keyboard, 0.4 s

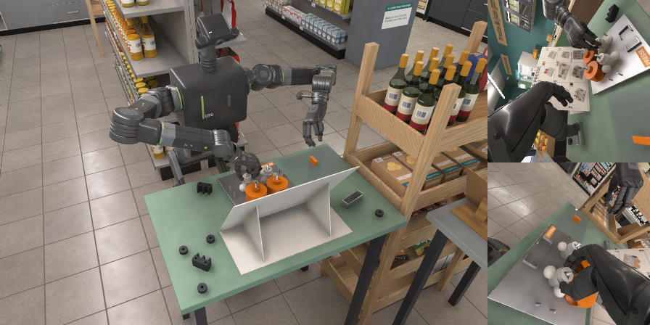R 3 917 1061, 0 100 0, 90 0 43, 29, tips 15 25 124, 24 70 125, 6 69 125, -10 43 56, -22 42 51. L 266 820 1153, 25 88 -41, 65 16 75, 45, tips 15 -17 125, 24 -77 126, 6 -77 125, -9 -40 66, -22 -40 59. Base. Camera 992, -1 63 78, 100 1 0

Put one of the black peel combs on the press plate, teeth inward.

R> f1 z13 thumb 0 -6 0 index 0 4 0 middle 0 5 0 ring 0 -1 5 little 0 -1 4
